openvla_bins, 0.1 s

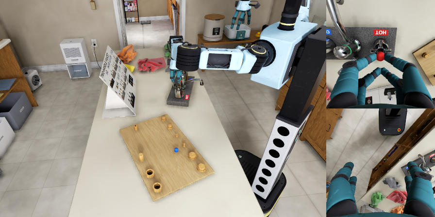R 466 -506 1295, 4 80 60, -70 45 -55, 112, tips 19 -66 131, 19 66 131, -19 66 131, -19 -66 131. L 76 -165 1241, 4 80 60, -23 59 -77, 12, tips 18 13 130, 19 -15 131, -19 -4 130, -19 6 130. Base. Camera 767, -4 -80 -61

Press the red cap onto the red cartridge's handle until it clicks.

128 128 128 128 128 128 255 128 128 128 128 128 128 128 128 128 128 128 128 128 128 128 128 128 128 0 128 128 128 128 128 128 128 128 128 128 128 128 128 128 128
